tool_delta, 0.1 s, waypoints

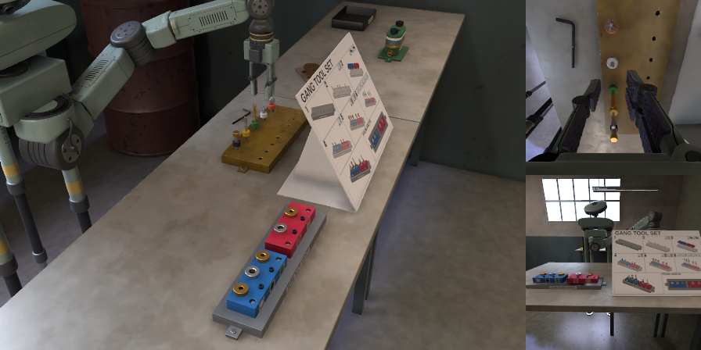R -10 637 1367, -1 100 -1, 90 0 -43, 35. Base. Camera 767, -1 56 83, 100 1 0

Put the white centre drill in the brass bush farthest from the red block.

R512499517500501498501 B500500500
